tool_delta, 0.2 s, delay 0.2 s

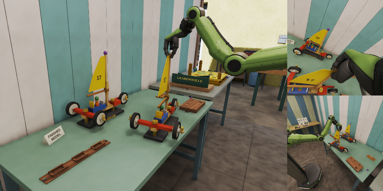R 140 96 982, -5 100 -1, -71 -3 71, 3, tips 16 38 123, 24 55 125, 6 56 124, -10 43 56. Base. Camera 493, 1 31 95, 100 -3 0

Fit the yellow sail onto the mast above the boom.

R499499513500500500497t502513495i498491496m499496498r500500500 B500500500
